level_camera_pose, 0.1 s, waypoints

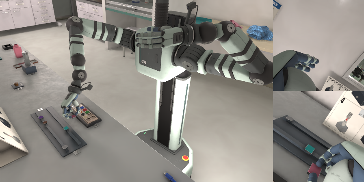R -299 633 809, 23 94 -26, -76 0 -65, 9, tips 15 24 91, 15 52 92, 6 38 53, -8 35 48. L 26 191 668, -93 4 36, 36 2 93, 81, tips 13 10 103, 18 -89 104, 3 -89 105, -11 -90 102. Base. Camera 670, 0 52 86, 100 0 0
R425658452523594474424500435009t500500500i500500500m500500500r500500500 L506548417407504536536502593081t500500500i500500500m500500500r500500500 B500500500

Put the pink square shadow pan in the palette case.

R439659460522594475425500433000t500505498i501495498
